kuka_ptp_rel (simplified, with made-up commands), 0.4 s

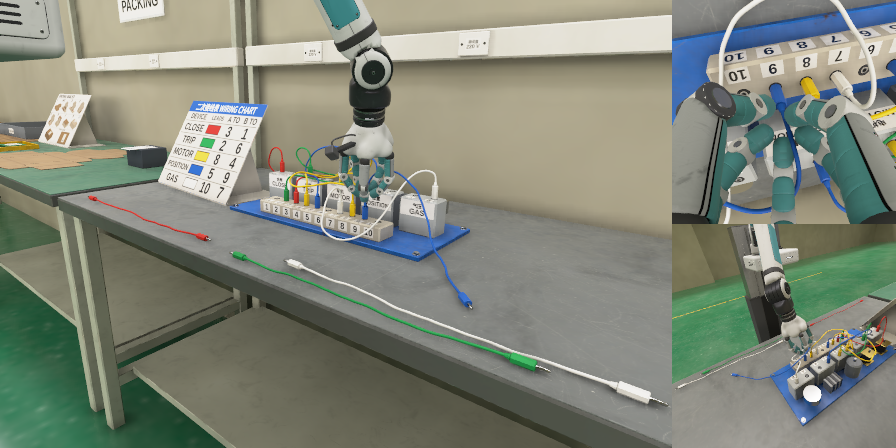R joints 23 61 83 33 29 -79, 675 -194 108, 27 17 -95, 85 43 31, 23, tips 0 -25 146, 15 -5 146, 10 14 146, -11 14 146, -16 -5 146. Torso joints 851. Camera -80 -672 302, 77 57 -29, 59 -80 2

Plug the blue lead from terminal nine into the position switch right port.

PTP_REL {A1 5.63, A2 -5.65, A3 2.57, A4 -8.81, A5 4.56, A6 -0.98}
GRIP(39.3)
SET_thumb({thumb_x 0.0, thumb_y -1.1, thumb_z -0.4})
SET_index({index_x 1.4, index_y -1.1, index_z -0.8})
SET_ring({ring_x 0.0, ring_y 1.7, ring_z -0.2})
